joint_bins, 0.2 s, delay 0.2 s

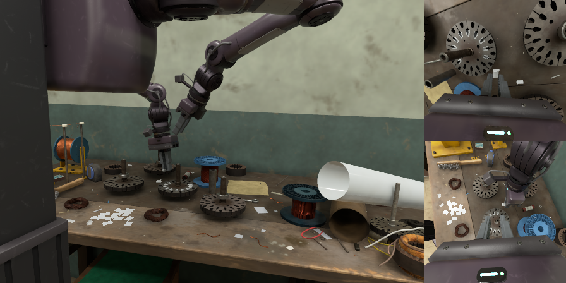R joints 100 42 -115 115 -36 4 -109, 448 -8 1004, 11 56 -82, 99 -2 12, 21. L joints 78 23 -106 72 -59 4 -47, 524 82 842, -3 -19 -98, 11 97 -20, 12. Torso joints 802. Base. Camera -345 -435 1123, 92 35 -17, 36 -93 3

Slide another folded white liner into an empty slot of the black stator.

93 119 117 122 187 98 93 49 114 154 149 153 128 130 186 25 128 128 128 128
